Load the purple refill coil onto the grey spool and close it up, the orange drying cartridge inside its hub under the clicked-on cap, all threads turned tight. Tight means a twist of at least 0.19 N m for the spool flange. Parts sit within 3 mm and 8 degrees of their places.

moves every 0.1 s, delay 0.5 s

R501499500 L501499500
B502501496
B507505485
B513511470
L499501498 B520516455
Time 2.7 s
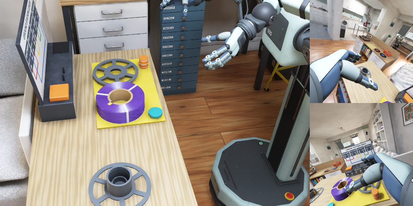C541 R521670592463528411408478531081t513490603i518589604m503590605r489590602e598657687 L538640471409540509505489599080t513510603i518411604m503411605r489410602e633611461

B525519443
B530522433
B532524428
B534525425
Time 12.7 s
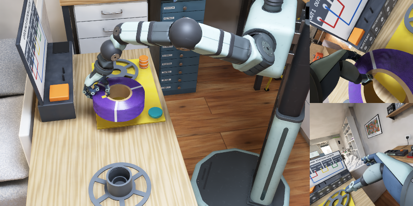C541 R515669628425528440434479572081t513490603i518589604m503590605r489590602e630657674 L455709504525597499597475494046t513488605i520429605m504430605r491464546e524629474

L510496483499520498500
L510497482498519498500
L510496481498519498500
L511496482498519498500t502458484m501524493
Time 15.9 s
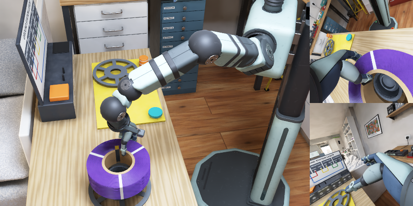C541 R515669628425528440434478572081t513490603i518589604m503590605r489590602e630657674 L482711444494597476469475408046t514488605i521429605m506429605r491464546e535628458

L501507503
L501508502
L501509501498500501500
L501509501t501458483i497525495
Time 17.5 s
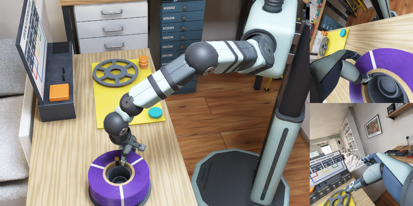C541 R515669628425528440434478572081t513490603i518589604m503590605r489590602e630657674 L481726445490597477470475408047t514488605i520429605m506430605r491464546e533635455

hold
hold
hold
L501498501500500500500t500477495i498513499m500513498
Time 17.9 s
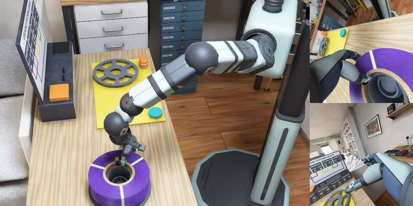C541 R515669628425528440434478572081t513490603i518589604m503590605r489590602e630657674 L481726445490597477470475408046t514488605i520429605m506430605r491464546e533635455

L501499501t499500500i500501500m500501500
L502498501t500501500i500499500m500499500
L502496502
L502496501t501500500i500499500m500499500
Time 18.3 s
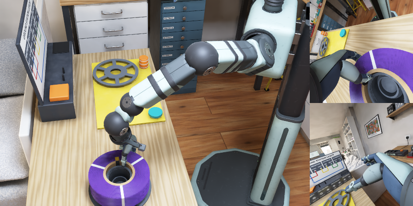C541 R515669628425528440434478572081t513490603i518589604m503590605r489590602e630657674 L481726445490597477470475408046t514488605i520429605m506430605r491464546e533635455

Lt500501500i500498500m500498500r500500501
Lt499505500i500495500m500495500r500501504
Lt499508500i500492500m500492500r500501504
Lt499509500i500491500m500491500r500501504
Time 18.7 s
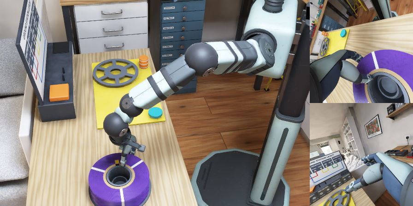C541 R516669628425528440434478572081t513490603i518589604m503590605r489590602e630657674 L481726445490597478470476408050t514491605i520428605m505429605r491464546e533636455

Lt499505500i500495500m500495500r500501505
Li500499500m500499500
Li500502500m500502500r500501503
Li500503500
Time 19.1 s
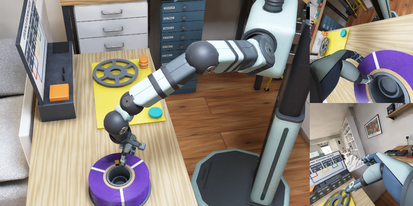C541 R516669628425528440434478572081t513490603i518589604m503590605r489590602e630657674 L481725445490597477470475408055t514493605i520424605m506425605r492465549e533635455

L501500500i500503500m500503500r500500501
Li500503500
hold
hold
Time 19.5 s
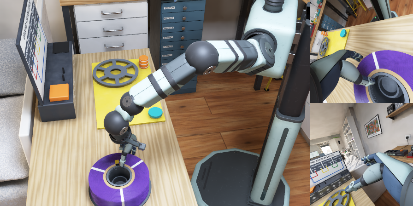C541 R516669628425528440434478572081t513490603i518589604m503590605r489590602e630657674 L481725445490597477470475408068t513499605i520418605m506419605r492466554e533635455

hold
L502493500
L502487500
L502476503
L502468508i500501500m500502500
L502470524501499500500t500497500i500505500m500505500
L504480541502498499500
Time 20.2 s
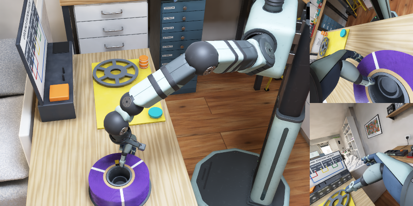C541 R516669628425528440434478572081t513490603i518589604m503590605r489590602e630657674 L481725445490597477470475408064t513499605i520422605m506422605r492466555e533636455

L505489551503498499500t500497500
L505496553503499499500
L506499553503499499500t500488500i499506500m500506499r500500498e501497502
L506499553503498499500t500499500i499500500m499500500r500500501e499500501
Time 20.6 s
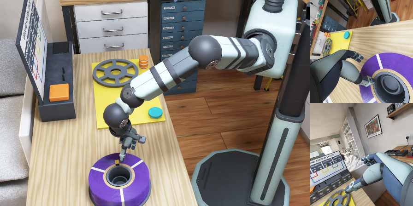C541 R516669628425528440434478572081t513490603i518589604m503590605r489590602e630657674 L481717446490597477470475408064t513499605i520422605m506423605r492466555e535630456

L506499553503498499500t500496500i500502500m500502500r500500501e496501503
L505500554503498498500t500504500i501497500m500497501r500500501
L505500554503498499500m500498500
L505499554503498499500i500498500
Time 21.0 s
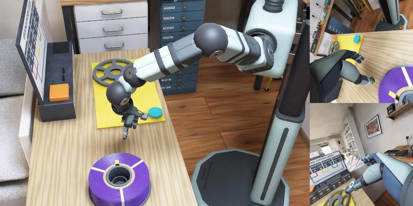C541 R516669628425528440434478572081t513490603i518589604m503590605r489590602e630657674 L483711465491597479471478407057t513496605i520427605m505427605r492466555e538624459

L506499553504499499500
L506500553504499499500
L506501553503498499500
L505501553503498499500
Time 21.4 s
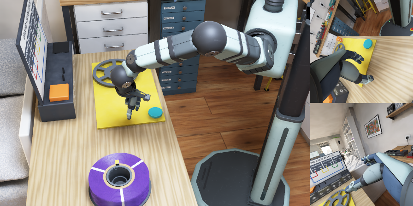C541 R516669628425528440434478572081t513490603i518589604m503590605r489590602e630657674 L485711488494598482473481406050t513492605i520429605m505429605r492466556e537623460

L505501553503498499500e484508520
L505501554504499499500
L505502553504498499500
L505503552503498499500
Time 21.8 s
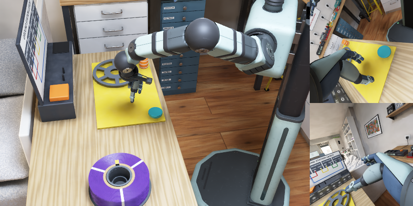C541 R516669628425528440434478572081t513490603i518589604m503590605r489590602e630657674 L486711510496599486475485404054t513494605i520427605m505427605r492466556e533624465

L506503552503498499500
L506503553504499500500
L506504553504499500500
L505505552503498499500
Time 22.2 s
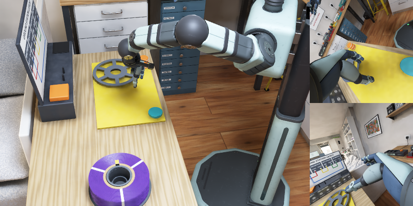C541 R516669628425528440434479572081t513490603i518589604m503590605r489590602e630657674 L488712533498599489477488403055t513494605i520427605m505427605r492466556e526626474

L505505552503498499500
L505505551503498499500
L505504545503498500500
L504503538503499500500
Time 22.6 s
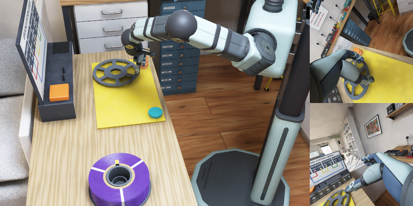C541 R516669628425528440434479572081t513490603i518589604m503590605r489590602e630657674 L489713552499600492479492403055t513494605i520427605m505427605r492466556e521629487

L503502526
L502501515
L501500506501499500500
hold
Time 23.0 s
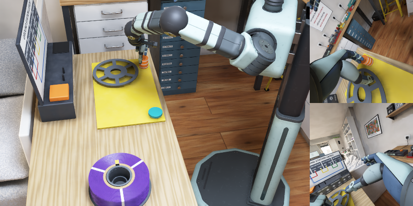C541 R516669629425528440434479572081t513490603i518589604m503590605r489590602e630657674 L490716577501600496482496402055t513494605i520427605m505427605r492466556e517634502

hold
hold
L501499499
hold
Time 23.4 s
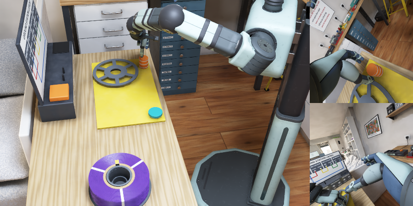C541 R516669629425528440434479572081t513490603i518589604m503590605r489590602e630657674 L491717590501600498483498401055t513494605i520427605m505427605r492466556e516637511

L501499498
L500499497
hold
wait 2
L501505499e497508500
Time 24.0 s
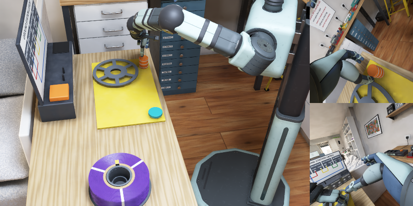C541 R516669629425528440434479572081t513490603i518589604m503590605r489590602e630657674 L491717591501600499484499401055t513494605i520427605m505427605r492466556e516637512

L501510499500501500500
L501516498
L501518498i500501500m500502500
L501517499t500497500i500504500m500504500
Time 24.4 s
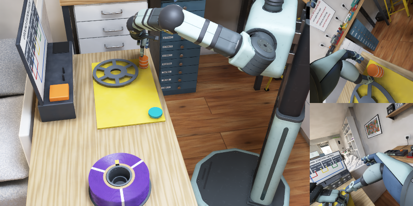C541 R516669629425528440434479572081t513490603i518589604m503590605r489590602e630657674 L491717590501600499484499401055t513494605i520427605m505427605r492466556e516637511

L501512499t500498500
L501506498t500498500
L501502498t500498500
hold
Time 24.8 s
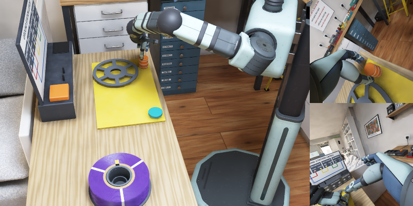C541 R516669629425528440434479572081t513490603i518589604m503590605r489590602e630657674 L491722590501600498483499402055t513494605i520427605m505427605r492466556e515640512

Lt500497500i500502500m500502500
Li500505500m500505500
Lt500497500i500505500
Lt500497500i500505500m500505500
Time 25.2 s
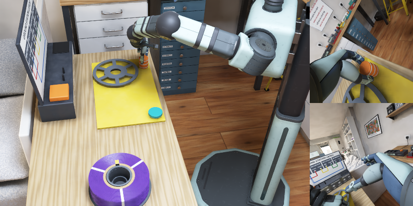C541 R516669629425528440434479572081t513490603i518589604m503590605r489590602e630657674 L491727590501600499483499402049t513492605i520431605m505431605r492466556e514643513

Lt499496500i500505500m500505500
Lt499496500i500506500m500505500
Lt500500499i500501500m500501500
Lt501494499i500502499m500502499r500500499
Lt501488498i499504499m500504499r500500497
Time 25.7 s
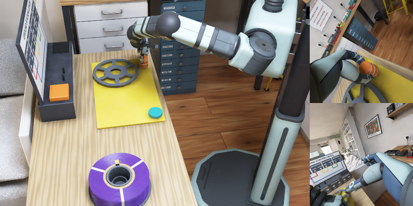C541 R516669629425528440434479572081t513490603i518589604m503590605r489590602e630657674 L491727590501600499483499402041t513489605i520435606m505435605r492466556e514644513

Lt501484497i499507498m500506498
Lr500500498
Lt501485498i499509499m500508498r500500498
Lr500500498
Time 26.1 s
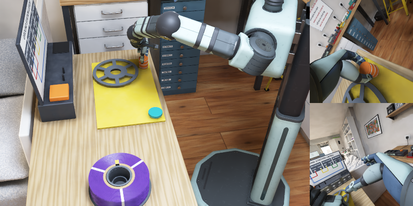C541 R516669629425528440434479572081t513490603i518589604m503590605r489590602e630657674 L491727590501600499483499402037t512488605i520439606m505438606r492466556e514644513

Lr500500498
Lt501485497i499508498r500500498
L501498499
L501493499r500499498
L501486498
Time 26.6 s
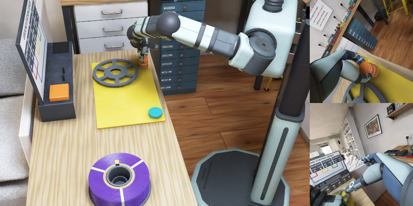C541 R516669629425528440434479572081t513490603i518589604m503590605r489590602e630657674 L491727590501600499483499402034t513485604i520439605m505438605r492466552e514644513

L500474496
L499463492501499499500r500499498
L498459479501498499500
L497462465500497500500
